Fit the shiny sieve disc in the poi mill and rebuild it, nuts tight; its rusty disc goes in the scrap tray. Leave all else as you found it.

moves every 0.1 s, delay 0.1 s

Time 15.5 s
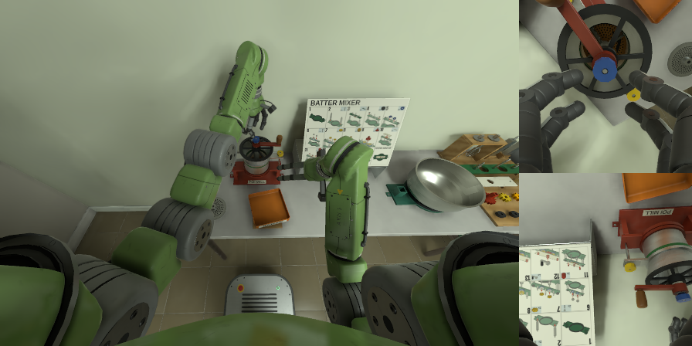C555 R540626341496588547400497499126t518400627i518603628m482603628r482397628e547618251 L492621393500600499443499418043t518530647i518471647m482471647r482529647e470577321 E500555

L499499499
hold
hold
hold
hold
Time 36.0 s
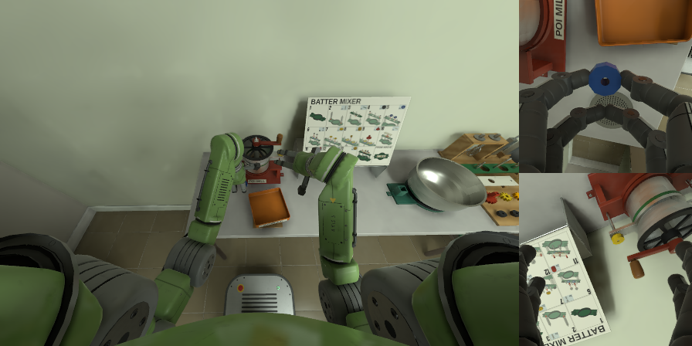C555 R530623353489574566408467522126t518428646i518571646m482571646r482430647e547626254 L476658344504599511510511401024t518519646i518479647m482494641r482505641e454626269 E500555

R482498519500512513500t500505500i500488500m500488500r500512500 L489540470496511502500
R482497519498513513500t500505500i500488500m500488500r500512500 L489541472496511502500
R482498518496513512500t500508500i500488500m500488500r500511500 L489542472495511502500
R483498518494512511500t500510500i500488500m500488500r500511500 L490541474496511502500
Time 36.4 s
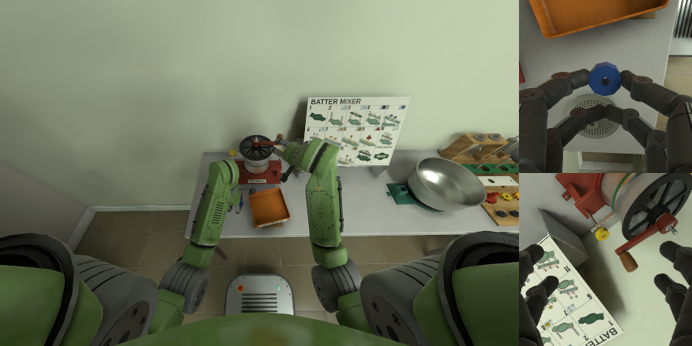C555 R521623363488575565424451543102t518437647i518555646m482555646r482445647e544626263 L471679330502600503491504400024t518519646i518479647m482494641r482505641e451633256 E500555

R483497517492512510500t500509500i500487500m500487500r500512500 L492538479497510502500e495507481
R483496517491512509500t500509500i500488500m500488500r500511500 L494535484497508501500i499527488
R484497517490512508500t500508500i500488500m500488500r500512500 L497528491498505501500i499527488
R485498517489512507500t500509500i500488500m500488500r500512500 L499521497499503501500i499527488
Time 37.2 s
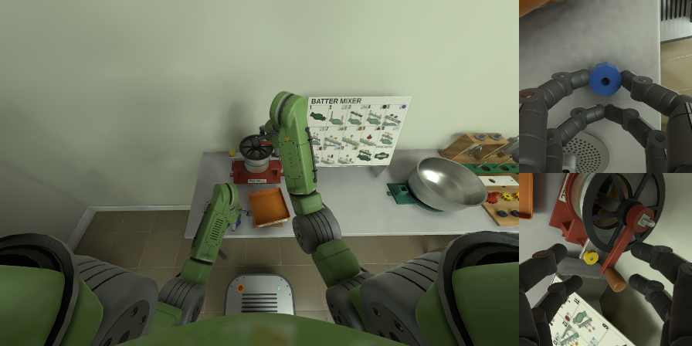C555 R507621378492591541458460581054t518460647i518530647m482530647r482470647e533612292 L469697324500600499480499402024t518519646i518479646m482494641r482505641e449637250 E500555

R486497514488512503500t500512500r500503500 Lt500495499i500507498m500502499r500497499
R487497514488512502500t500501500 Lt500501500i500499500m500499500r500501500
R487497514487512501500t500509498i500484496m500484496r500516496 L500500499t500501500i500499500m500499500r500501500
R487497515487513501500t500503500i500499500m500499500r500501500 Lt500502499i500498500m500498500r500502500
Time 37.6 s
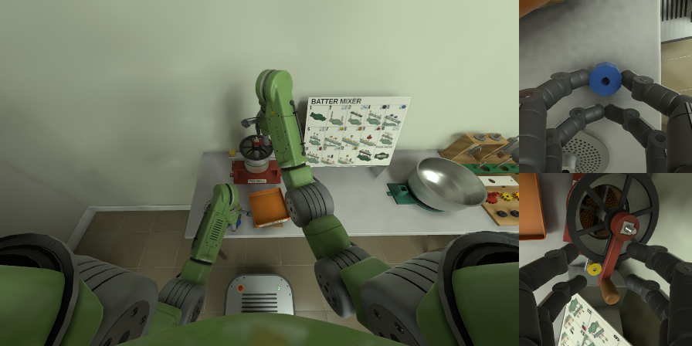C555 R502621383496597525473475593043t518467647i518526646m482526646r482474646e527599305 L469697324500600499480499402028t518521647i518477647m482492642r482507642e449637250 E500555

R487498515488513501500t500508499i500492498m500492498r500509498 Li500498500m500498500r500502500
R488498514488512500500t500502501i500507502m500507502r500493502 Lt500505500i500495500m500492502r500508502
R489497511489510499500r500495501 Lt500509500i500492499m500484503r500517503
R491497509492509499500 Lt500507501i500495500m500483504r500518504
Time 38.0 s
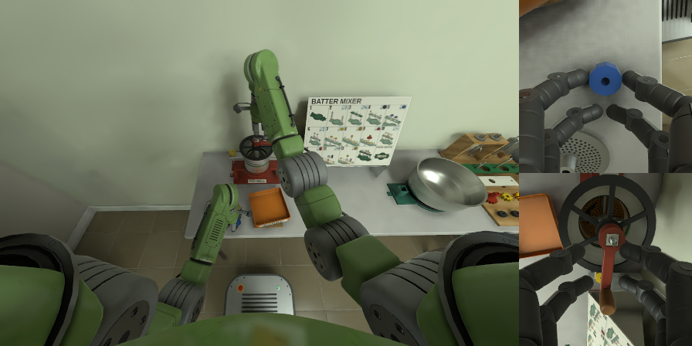C555 R497620389499600506491494599035t518473647i518524646m482524646r482476646e522585317 L469697324500600499480499402037t518526646i518473647m482486643r482514643e449637249 E500555

R494498506495507500500 Lt500504500m500486503r500515503
R497498503497504500500 Lm500492502
Lm500495501r500505501
R500499499
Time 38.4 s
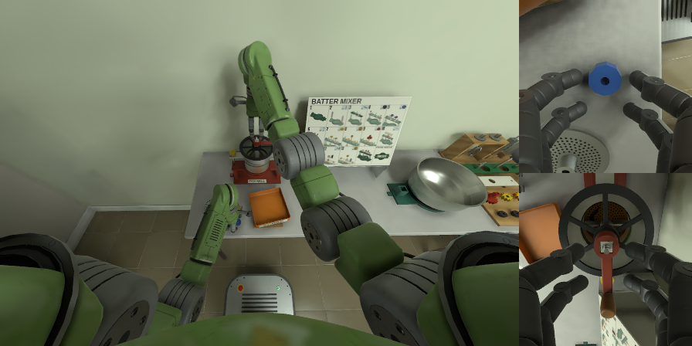C555 R495620391500600500498500600038t518473647i518527647m482527647r482473647e520579322 L469697324500600499480499402043t518530646i518470647m482472646r482529646e449637249 E500555

hold
hold
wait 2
R502499498 L501499500
R502498497 L501500500
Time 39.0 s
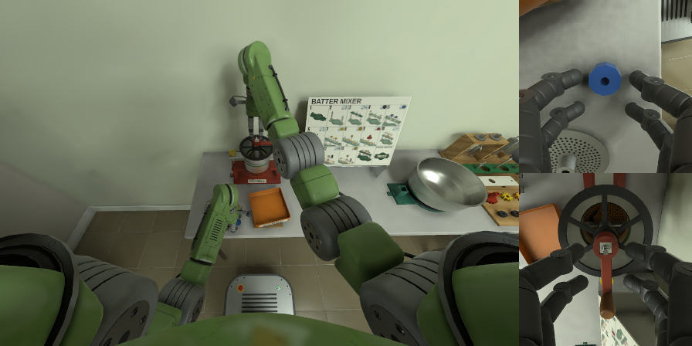C555 R494620391500600500498500600038t518473647i518527647m482527647r482473647e520580322 L469697324500600499480499402043t518530646i518470647m482471646r482529646e449637250 E500555

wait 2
R501499498 L501499499
hold
R501502498
R501507498
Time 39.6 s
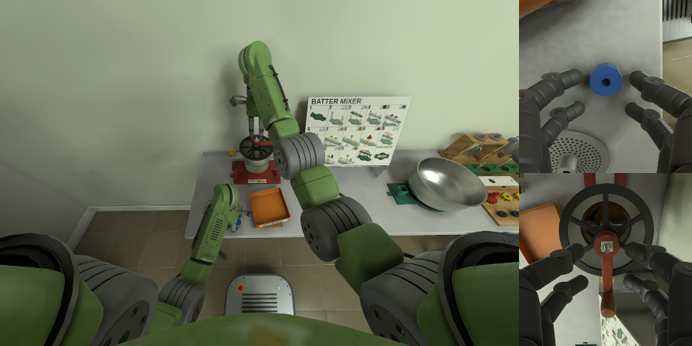C555 R495620391500600500498500600038t518473647i518527647m482527647r482473647e520580321 L469697324500600499480499402043t518530646i518470647m482471646r482529646e449637250 E500555

R501515499
R500523500
R501526500
R501523499
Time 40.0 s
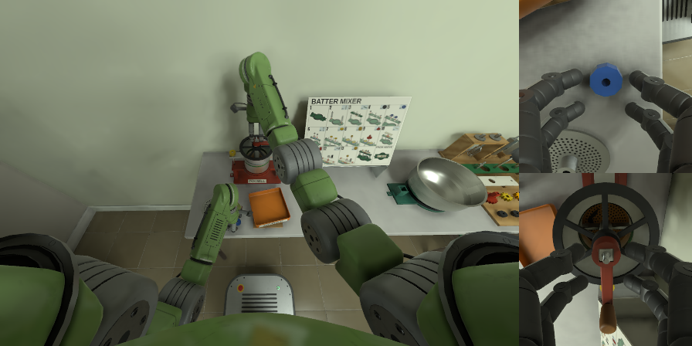C555 R495629391500600500498500600038t518473647i518527647m482527647r482473647e520587321 L469697324500600499480499402043t518530646i518470647m482471646r482529646e449637250 E500555

R501518498
R501514498
R500509498
hold
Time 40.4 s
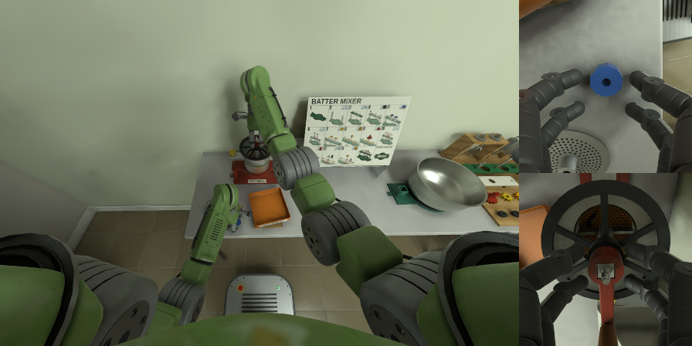C555 R494636391500600500498500600038t518473647i518527647m482527647r482473647e521591321 L469697324500600499480499402043t518530646i518470647m482471646r482529646e449637250 E500555

hold
Rt500504500i500497500m500497500r500503500
Rt500506500i500495500m500495500r500505500
Rt500506500i500495500m500495500r500505500
Rt500506500i500495500m500495500r500505500
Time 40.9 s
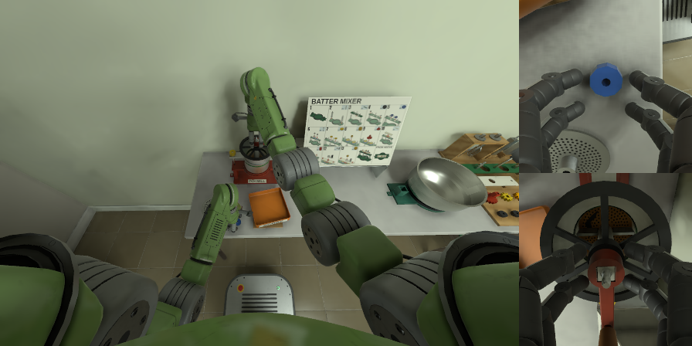C555 R494636391500600500498500600030t518477647i518524647m482524647r482476647e521591321 L469697324500600499480499402043t518530646i518470647m482471646r482529646e449637250 E500555

Rt500506500i500495500m500495500r500505500
Rt500506500i500495500m500495500r500505500
Rt500506500i500495500m500495500r500505500
Rt500506500i500495500m500495500r500505500
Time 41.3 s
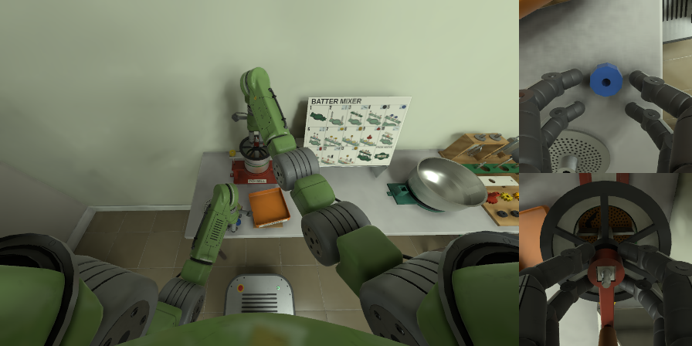C555 R494636391500600500498500600018t518484647i518518647m482519647r482482647e521591321 L469697324500600499480499402043t518530646i518470647m482471646r482529646e449637250 E500555

Rt500501500i500495500m500499500r500505500
Ri500499500r500506500
Rt500507497i500492497m500491497r500507497
Rt500517493i500480491m500478491r500519491
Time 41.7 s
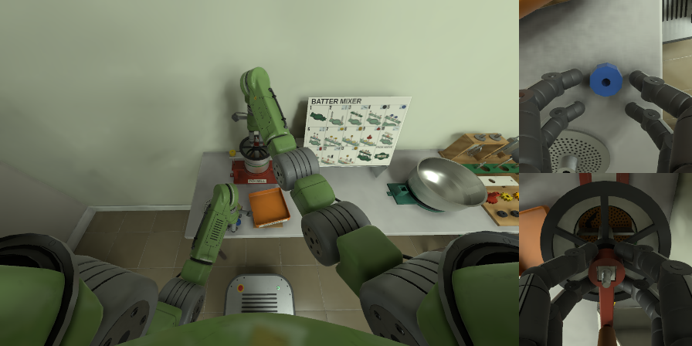C555 R494636391500600500498500600014t518486647i518516647m482518647r482485647e521591321 L469697324500600499480499402043t518530646i518470647m482471646r482529646e449637250 E500555

Rt500522489i500471485m500470485r500527485
Rt500517492i500477489m500476488r500522489
Rm500476488
Rr500522489
Ri500477489m500475488r500523488
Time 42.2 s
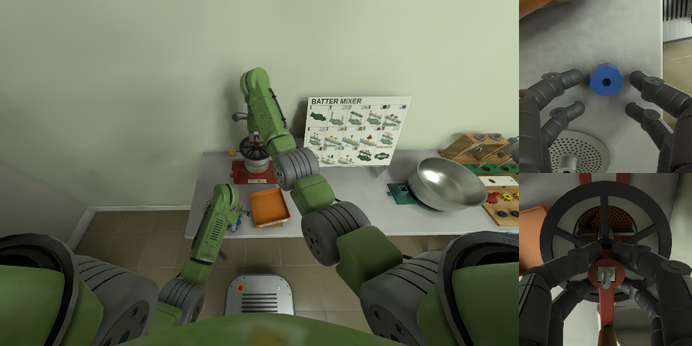C555 R494636391500600500498500600008t519490646i518513646m482515646r482486646e521592320 L469697324500600499480499402043t518530646i518470647m482471646r482529646e449637250 E500555

R501495498t499516492r500524488
R501491498i500476488m500474487
R501487498t499517492r500525487
R501484498i500475488m500473487
R501480498t499517491i500475487m500472486r500526486
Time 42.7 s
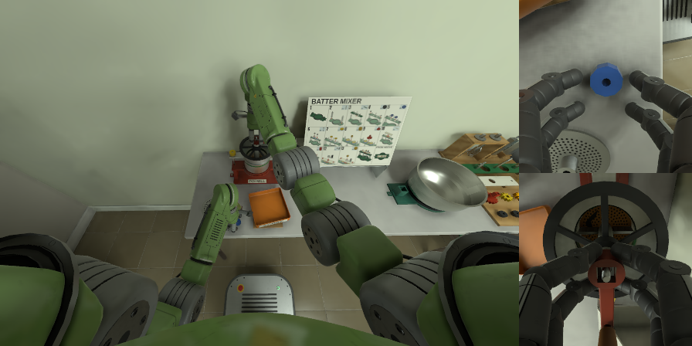C555 R494631391500600501498499600007t519490646i518513646m482515646r482487646e521589321 L469697324500600499480499402043t518530646i518470647m482471646r482529646e449637250 E500555

R501479498t499519490i500472485m500469484r500529484
R501482498t499520489i500471484m500468483r500530483
R501488498
hold
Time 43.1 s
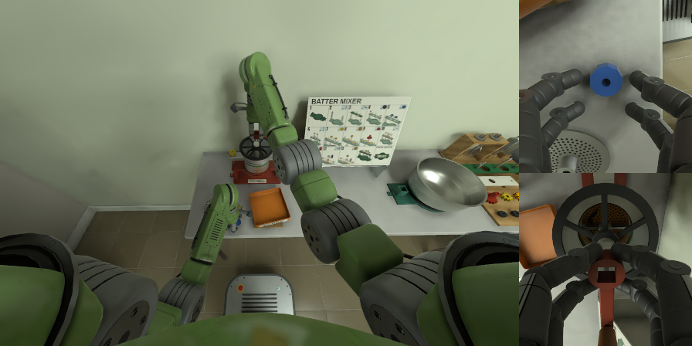C555 R494625391500600501498499600006t519490646i518513646m482515646r482487646e520584321 L469697324500600499480499402043t518530646i518470647m482471646r482529646e449637250 E500555

R501498499
hold
hold
R506500495 L500494499
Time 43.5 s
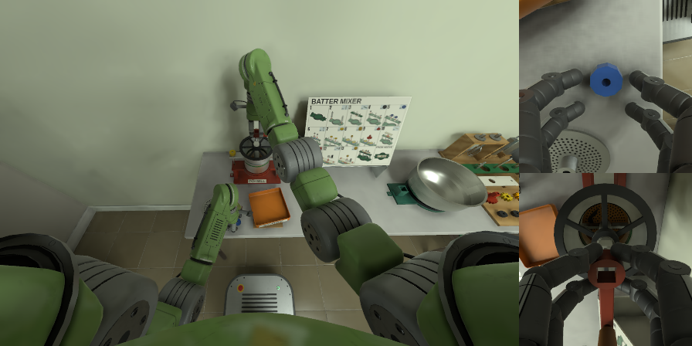C555 R494624391500600500498500600006t519490646i518513646m482515646r482487646e520584322 L469697324500600499480499402043t518530646i518470647m482471646r482529646e449637250 E500555

R512503492 L500489499t500503500i500497500m500497500r500503500
R521508487e512510488 L501484499502501499500t500506500i500495500m500494500r500506500e501497502
R530512482500500499500e518511482 L501482499505501499500t500505500i500495500e500500499
R539516478e522515476 L502483500509502499500e497501488
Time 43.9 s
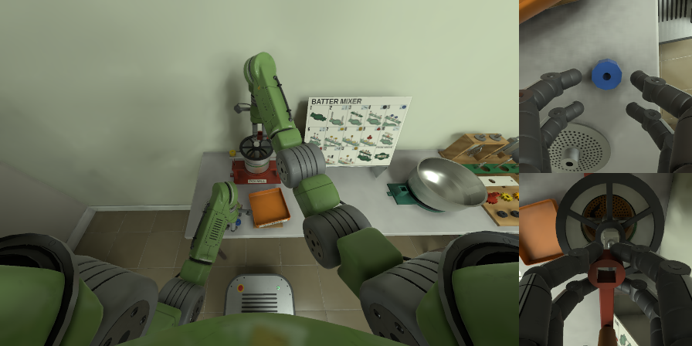C555 R503629387500600501498499600006t519490646i518513646m482515646r482487646e526589316 L469692324501600503479503402052t518534646i518467647m482466646r482534646e449637248 E500555

R544519476500500499500e524519474 L504485502512504499500e495501483
R545520475e524519473 L505483506515505499500e495501483
R544522475500501498500e522517473 L506481509516505499500e495501484
R543522476e521517474 L507478511516506500500e495500487
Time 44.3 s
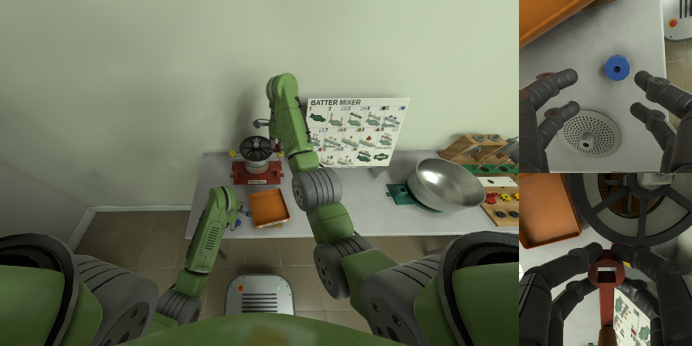C555 R519637378501600502498498600006t519490646i518513646m482515646r482487646e536598303 L470686328503598521473521406053t518535646i518465647m482465646r482535646e446638241 E500555

R543523477e520518475 L508477513516507501500e495500490
R542525478 L509475516516507502500
R542526477 L510473518516507504500
R542526477t499519490i501472484m501468482r501530482 L512470519515508505500
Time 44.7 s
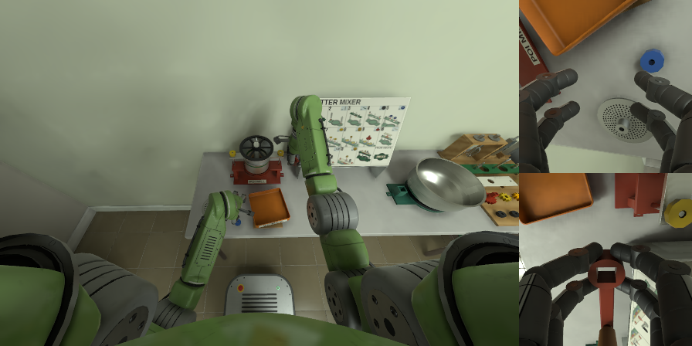C555 R540649367502600502499498600006t519490646i518513646m482515646r482487646e544607292 L474673336504589546462543419054t518535646i518465647m482465646r482535646e445638238 E500555

R541528477499500498500 L513468522514508507500
R539529478i501472485m501469483r501530483 L514465525512508509500
R538530478 L515464527510508511500
R537531478e510515479 L516463529506508512500e508499517
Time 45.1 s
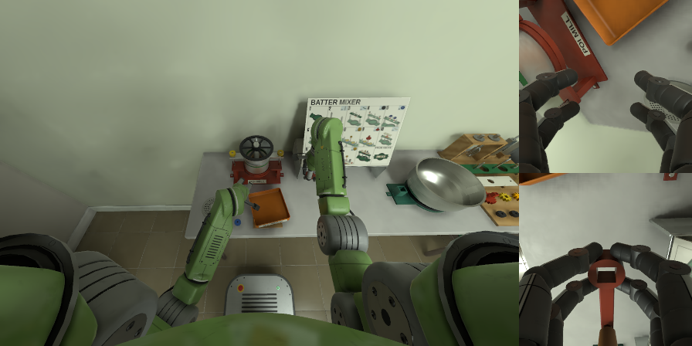C555 R558662358503600501499499600006t519490646i518513645m482515646r482487646e550616282 L480658348499579561446551433054t518535646i518465647m482465646r482535646e448637247 E500555

R536531477499501499500i501472485m501468483r501530483 L517463530503508513500
R536531476i501472485m501468483r501530483 L517463532499507514500
R535532475i501472485m501469483r501530483 L517465533497507515500
R535531474i501472485m501469483r501530483 L516467534496506515500
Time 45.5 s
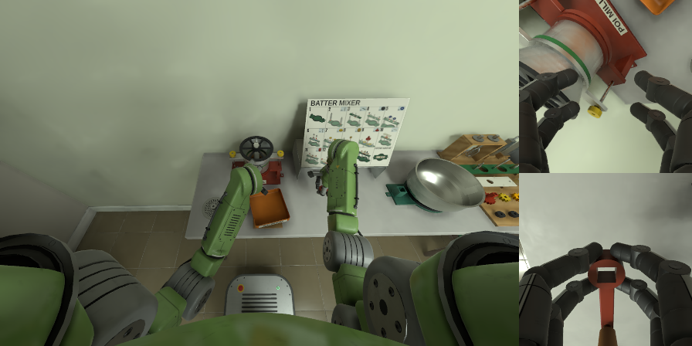C555 R574677348503600500500500600006t519490646i518513645m482515646r482487646e553623273 L487643362490578561429537441054t518535646i518465647m482465646r482535646e459630265 E500555

R534530474499500499500i501472485m501469483r501530483 L516470534494506515500
R529529477i501472485m501469483r501530483 L515472534493506514500
R523528481t498519491i501472485m501468483r501530483 L513475534492506513500
R513525488i501472485m501468483r501530483 L511480530493505512500
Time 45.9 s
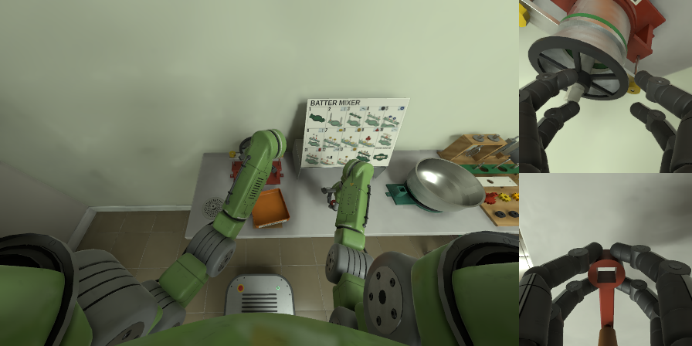C555 R587691338503600499500501600006t519490646i518513645m482515646r482487646e555629267 L494631378477581554418514445054t518535646i518465647m482465646r482535646e471616286 E500555

R504520494i501472485m501469483r501530483 L509484525494504510500
R500515498i501472485m501469483r501530483 L505489517496503507500
R499510499i501472485m501469483r501530483 L502493510498502503500
R498505498i502472485m501469483r501530483 L500497503499501501500
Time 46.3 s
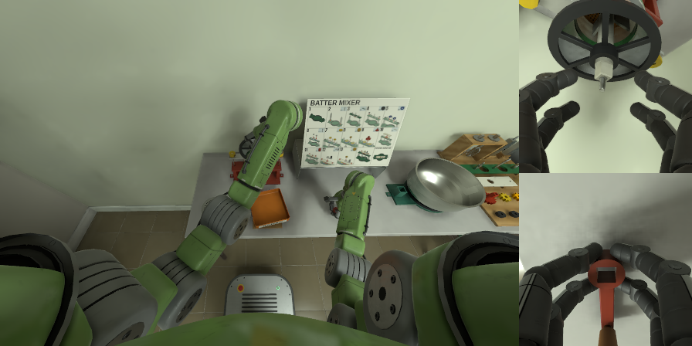C555 R589698337503600499500501600006t519490646i518512645m482515646r482487646e555631266 L497626386470582549415500448054t518535646i518465647m482465646r482535646e477606295 E500555

Rt499515493i501478489m501476488r501523488
Rt500505498i500492497m500491497r500508497
Rt500499500i500501500m500501500r500499500
Rt500499500i500501500m500501500r500499500
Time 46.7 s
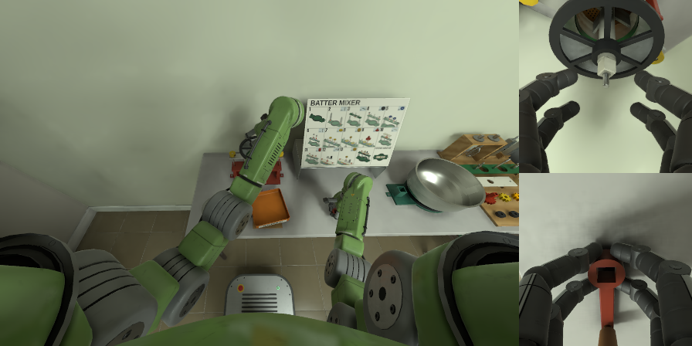C555 R589699337503600499500501600008t519489646i518513646m482515646r482486646e555631266 L497626386470582549414500448054t518535646i518465647m482465646r482535646e478605296 E500555

Rt499498500i500501500m500502500r500499500
Rt499498500i500501500m500502500r500498500
Rt499493500i500505500m500506500r500494500
R499499499t499485500i500513500m500513500r500487500
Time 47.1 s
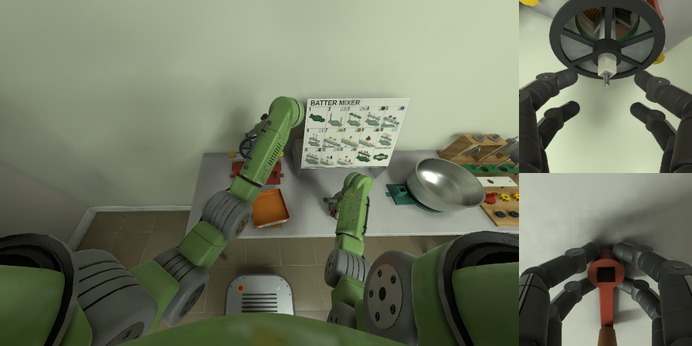C555 R589699337504600499500501600017t519484646i518517646m482520647r482481646e555631266 L497626386470582549414500448054t518535646i518465647m482465646r482535646e478605295 E500555

Rt499482500i500514500m500513500r500485500
Rt499484499i500508500m500507500r500486499 L499499499
Rt499490499m500501500r500490499
Rt500498499i500498500m500497499r500499499
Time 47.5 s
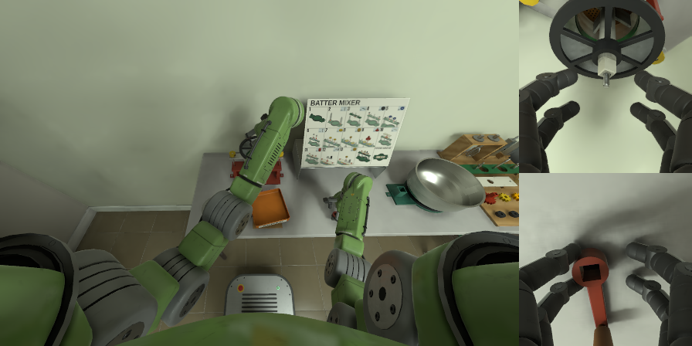C555 R589699337504600499500501600046t518466646i518527646m482529647r482466646e555631266 L497626387470582549415500448054t518535646i518465647m482465646r482535646e478605296 E500555

Rt500513498i500486496m500486496r500516497
Rt500523495i500475491m500475491r500530492
Rt500526493i500470487m500470488r500535488
Rt500516495i500482493m500480493r500523492
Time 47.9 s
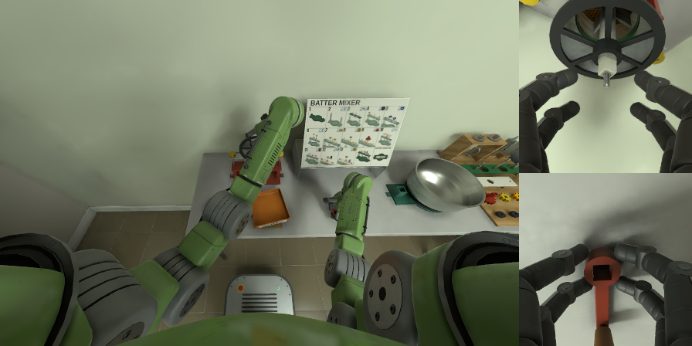C555 R589699337504600499500501600012t519484643i518512642m482511641r482485642e555631266 L497626387470582549415500448054t518535646i518465647m482465646r482535646e478605296 E500555

Rt500488504i500518506m500518506r500486505
Rt500485505i500521506m500522507r500483506
Rt499483504i500523505m500524505r500481505
Rt500494502i500510502m500510502r500492502
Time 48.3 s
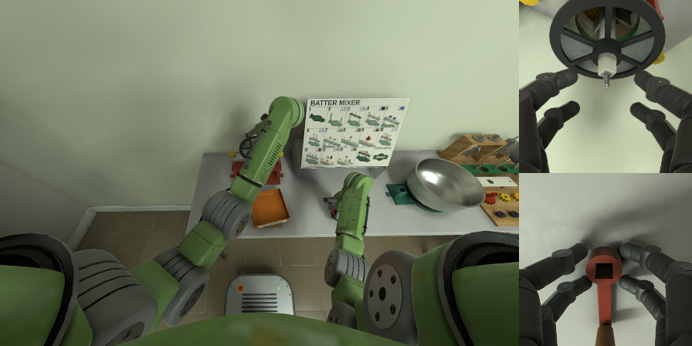C555 R589699337504600499500501600043t519471647i518530647m482529648r482471648e555631266 L497626387470582549415500448054t518535646i518465647m482465646r482535646e478605296 E500555

Rt500501499i500499499m500499499r500501499
Rt500504499i500494499m500495499r500504499
Rm500495499r500504499
hold
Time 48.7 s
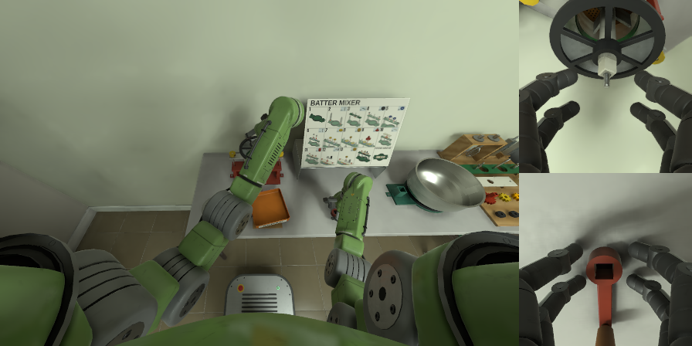C555 R589699337504600499500501600040t518472646i518528647m482528647r482472647e555631266 L497626387470582549415500448054t518535646i518465647m482465646r482535646e478605296 E500555

Rt500501500
hold
hold
R498499499 L498499499
R498499500 L497500498
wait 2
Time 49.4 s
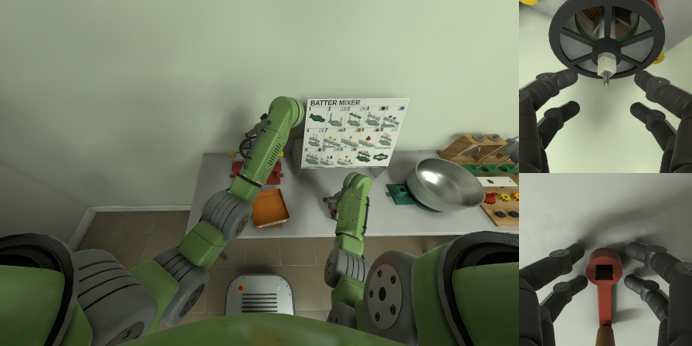C555 R588699337504600499500501600039t518473646i518527647m482527647r482473647e555631267 L497626386470582549414500448054t518535646i518465647m482465646r482535646e478606295 E500555

hold
L498502501
L497507503
L495513506
L493518509
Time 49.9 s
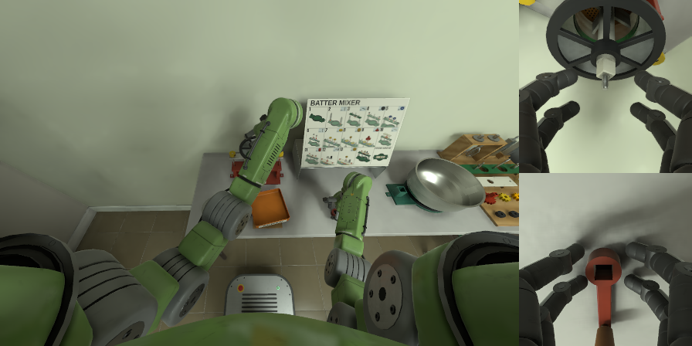C555 R588699337504600499500501600039t518473646i518527647m482527647r482473647e555631267 L496629388470582549415500448054t518535646i518465647m482465646r482535646e477607296 E500555

L493518510
L493516509
L494514508
L494512506
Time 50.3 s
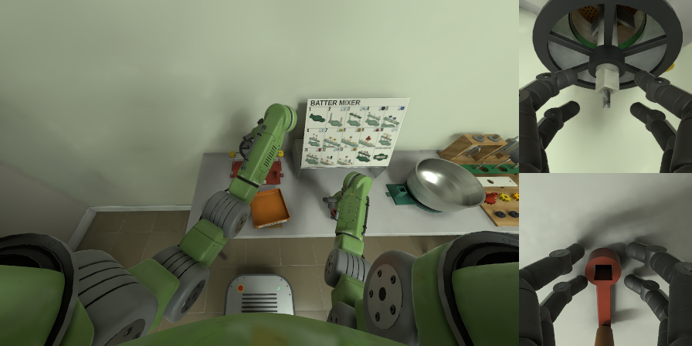C555 R588699337504600499500501600039t518473646i518527647m482527647r482473647e555631266 L493637392470582549415500448054t518535646i518465647m482465646r482535646e476610298 E500555

L496510503
L497508501
L498504499
L499501498500501500500
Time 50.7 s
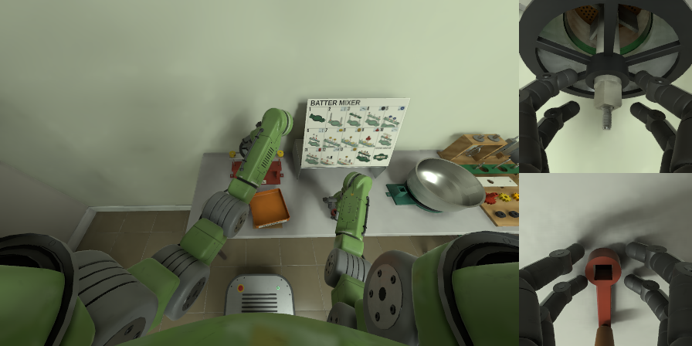C555 R588699337504600499500501600039t518473646i518527647m482527647r482473647e555631267 L492641394470582549415500448054t518535646i518465647m482465646r482535646e475611298 E500555

hold
L499499499t500498500i500503500m500502500r500497500
Lt500492500i500509500m500508500r500492500
Lt500488500i500512500m500512500r500488500
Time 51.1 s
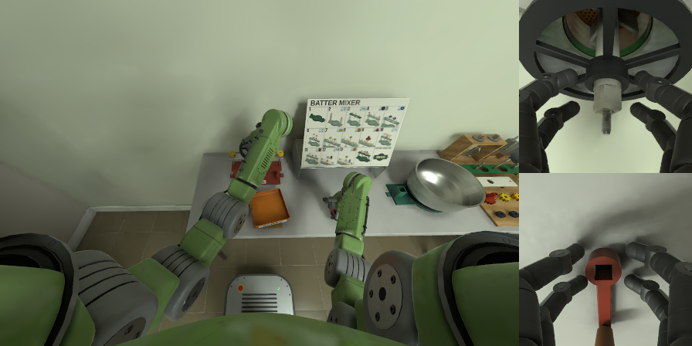C555 R588699337504600499500501600039t518473646i518527647m482527647r482473647e555631267 L492641394471582549414500449052t518534646i518466647m482466646r482534646e475611298 E500555

Lt500488500i500512500m500512500r500488500
Lt500501500i500506500m500505500r500495500
Lt500502500i500500499m500504500r500496500
Lt500490497i500514496m500510497r500490497
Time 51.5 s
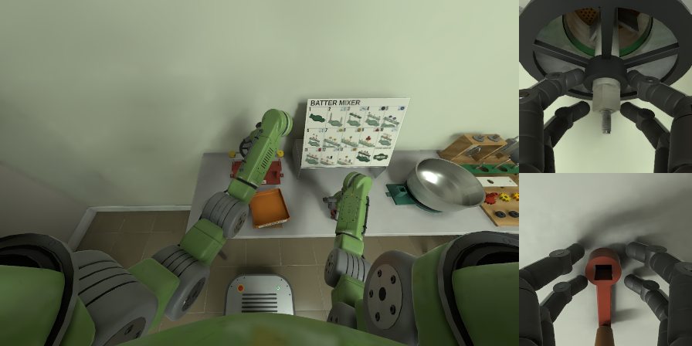C555 R588699337504600499500501600039t518473646i518527647m482527647r482473647e555631267 L492641394471582549414500449039t518528647i518473648m482477646r482523647e475611298 E500555

Lt500479494i500524491m500522492r500478492
Lt500472489i500534485m500529486r500470485
Lt500474490m500522489r500478489
L499498499t500480493i500528490m500506498r500494498
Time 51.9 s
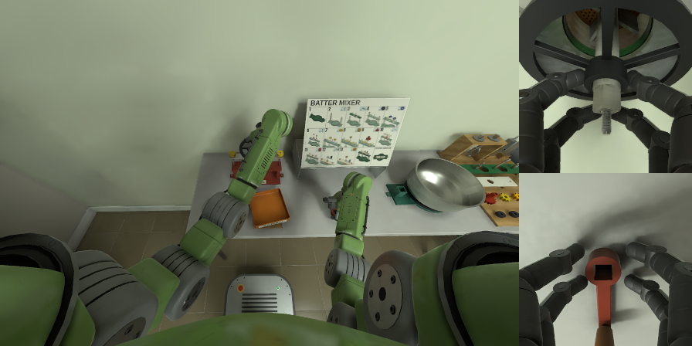C555 R588699337504600499500501600039t518473646i518527647m482527647r482473647e555631267 L492641394471582549414500449035t518525646i518474647m482494640r482505640e475612298 E500555

L499494499t500488497i500518495m500496503r500504503
R499499499 L499488499
L499483499
L499479498i500517495
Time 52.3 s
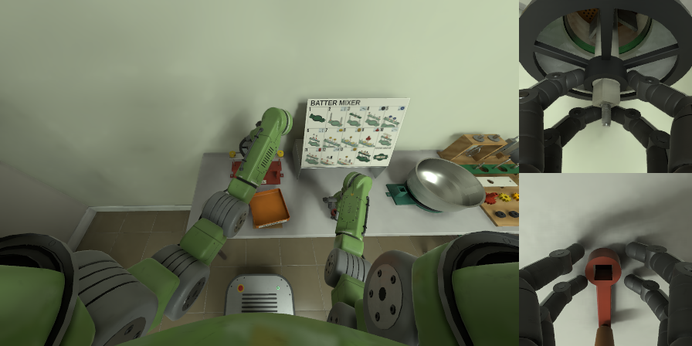C555 R588699337504600499500501600039t518473646i518527647m482527647r482473647e555631266 L492637394471582549414500449036t518526647i518474647m482491642r482508642e476610298 E500555

L499472498t500486496i500520494m500501499r500499499
L499468498t500484495i500522493m500503498r500497498
L499473499t500483494i500524492m500505497r500495497
L499482499t500482494i500526491m500506497r500494497
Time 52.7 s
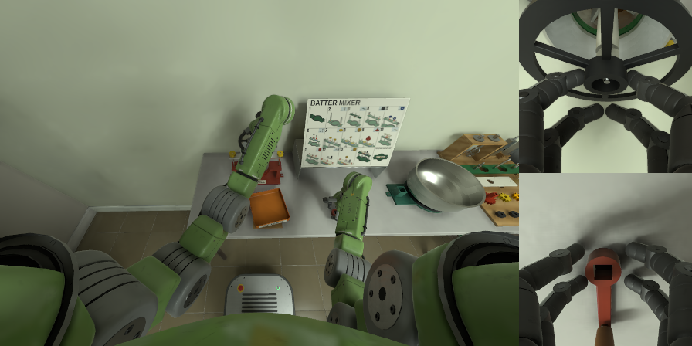C555 R588699337504600499500501600039t518473646i518527647m482527647r482473647e555631267 L492625394471582549414500449035t518525647i518474647m482493641r482507641e477604300 E500555

L498491499t500480493i500528490m500507497r500493497
Lt500479493i500530489m500508497r500492497
hold
Lt500480493i500529489m500507497r500493497
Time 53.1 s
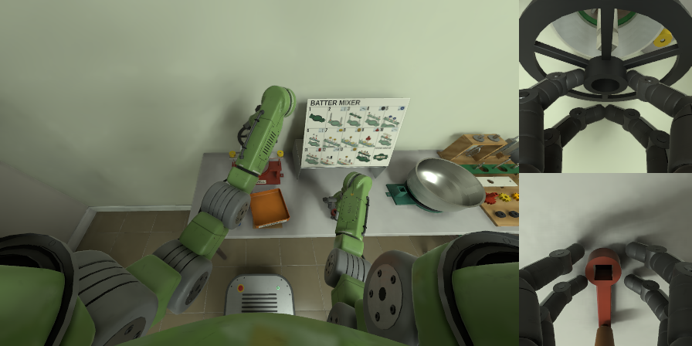C555 R588699337504600499500501600039t518473646i518527647m482527647r482473647e555631266 L492623394471582549414500449035t518525647i518474647m482494641r482506641e477603301 E500555

R499498499 Lt500482494i500527491m500505498r500495498
R499493499 L494498501500500499500t500483495i500525492m500503499r500497499
R499487499t500497500i500502500m500502500r500498500 L487496504500501498500t500484495i500524492m500502499r500498499
R498478500500501500500e500499501 L475495508501503497500i500523492m500502499r500498499e484498502
R495471502500502500500t500498500 L464496512501504495500t500485496i500522493m500501500r500499500
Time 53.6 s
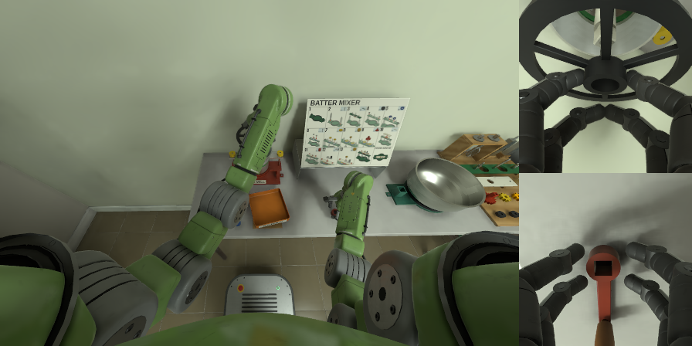C555 R588694337504600500500500600042t518471646i518528647m482529647r482472647e554631266 L487622397474582550413502451035t518525647i518474647m482493641r482506641e473603301 E500555

R486469510500505500500 L454499514500504494500t500486496i500521493m500501500r500499500
R477470518500507500500 L449503515500505495500m500499500r500501500
R469472525500509500500 L448509515501505496500i500520494
R465473528501510500500 L449516513501505497500t500487496i500519494m500498500r500502500
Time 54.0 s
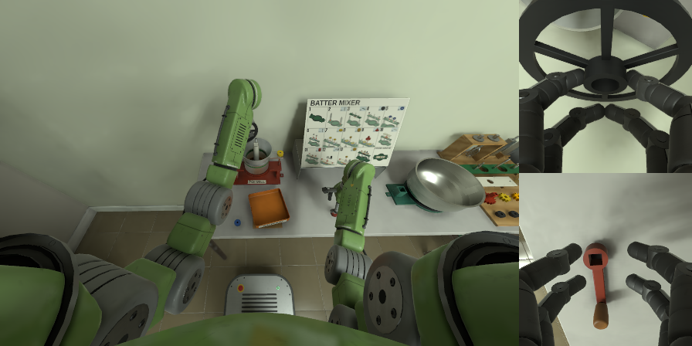C555 R581682343504600500508500600043t518470646i518529647m482529647r482471647e554627272 L469623403483584552411508456035t518525647i518474647m482492642r482507642e461606304 E500555

R463474530501511500500 L453524510501504498500i500518495
R463475530501511501500 L457529508501503499500t500486496i500520494m500501500r500499500
R463475529501510501500 L462536506501503501500t500485495i500522493m500503499r500497499
R463475529501510501500 L467540505501503502500t500484495i500523493m500504499r500496499
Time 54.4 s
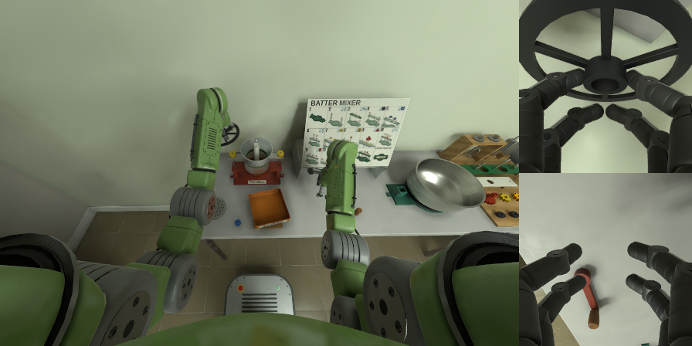C555 R565671356504600500525499597043t518470646i518529647m482529647r482471647e552623282 L449635408488584553408511461035t518525647i518474647m482491642r482508642e451613302 E500555

R463475529501510501500 L474545504500503502500
R463474529501510501500 L480549504500503502500t500485495i500522493m500501500r500499500
R464474529501511501500 L486551503501503503500t500486496i500521494m500499500r500501500
R464474529501511501500 L491553502501503504500t500487496i500519494
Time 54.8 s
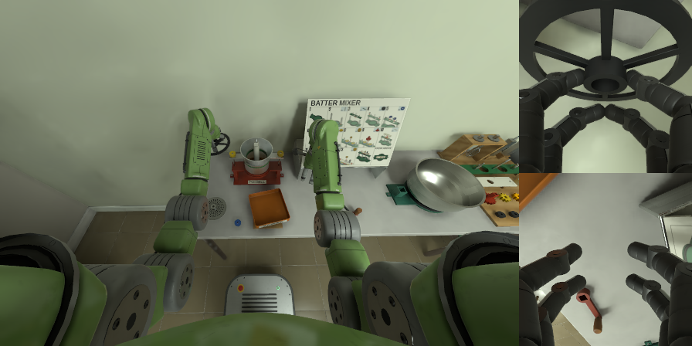C555 R547659371503600500542499591043t518470646i518529647m482529647r482471647e547615296 L438659410488583554406508466035t518525647i518474647m482492642r482507642e448620300 E500555

R464473528500510502500 L496553501501502504500i500518494m500498500r500502500
R465474528500510502500 L498552500501502504500t500488496i500518495m500498501r500502501
R469476526501509502500 L501549500500502504500t500486496i500520494m500501500r500499500
R473480521501508502500 L502545499500502504500t500485495i500522493m500503499r500497499
